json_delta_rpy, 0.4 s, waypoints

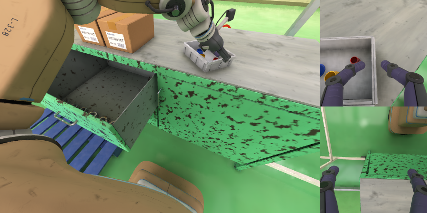R 355 -466 265, 0 0 -100, 0 100 0, 126, tips 0 -74 146, 0 74 147. L 624 -11 60, 55 -53 -65, -69 -72 0, 29, tips 0 22 146, 0 -24 147. Camera 132 31 281, 55 26 -79, 43 -90 0

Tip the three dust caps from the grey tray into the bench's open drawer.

{"right": {"position": {"x": 0.1, "y": -0.1, "z": -0.1}}, "left": {"position": {"x": 5.8, "y": -5.4, "z": -26.2}, "rotation": {"roll": -0.1, "pitch": -0.3, "yaw": 0.1}, "grip": 0.10, "thumb": {"thumb_x": 0.0, "thumb_y": -9.8, "thumb_z": 0.0}, "index": {"index_x": 0.0, "index_y": 7.9, "index_z": 0.0}}}
